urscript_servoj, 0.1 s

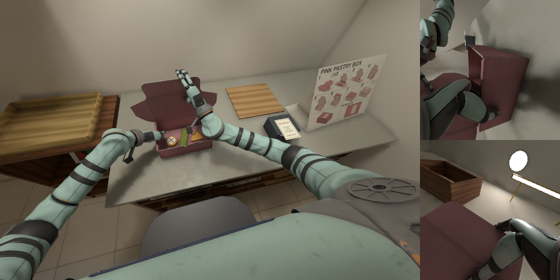R joints 36 29 -48 100 -72 -46 127, 563 -35 1057, 92 37 -16, 15 6 99, 81, tips 12 -11 103, 18 94 102, 3 89 105. L joints 28 37 -34 102 65 -54 -48, 511 117 855, 64 1 -77, -1 100 0, 6, tips 13 -32 104, 17 -50 105, 3 -50 105. Torso joints 283. Base. Head -14 53. Camera 105 -18 1396, 51 -15 -85, -25 -97 2
servoj([0.6272, 0.5108, -0.8366, 1.7453, -1.2506, -0.8063, 2.2251]) # right
rq_move(0) # right
set_thumb([0.012, -0.011, 0.103]) # right
set_index([0.018, 0.094, 0.102]) # right
set_middle([0.003, 0.089, 0.105]) # right
servoj([0.4906, 0.6428, -0.5991, 1.7783, 1.1260, -0.9378, -0.8445]) # left
rq_move(237) # left
set_thumb([0.013, -0.032, 0.104]) # left
set_index([0.017, -0.050, 0.105]) # left
set_middle([0.003, -0.050, 0.105]) # left
set_torso([0.283])
set_base([0.000, 0.000, 0.0000])
set_head([-0.2496, 0.9292])

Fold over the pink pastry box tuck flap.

servoj([0.6071, 0.4874, -0.8679, 1.6812, -1.4269, -0.8857, 2.4101]) # right
rq_move(10) # right
set_thumb([0.012, -0.011, 0.104]) # right
set_index([0.017, 0.087, 0.105]) # right
servoj([0.4943, 0.6414, -0.5999, 1.7742, 1.1286, -0.9380, -0.8452]) # left
rq_move(255) # left
set_thumb([0.015, -0.048, 0.096]) # left
set_index([0.017, -0.040, 0.101]) # left
set_middle([0.003, -0.045, 0.102]) # left
set_base([0.000, 0.000, 0.0001])
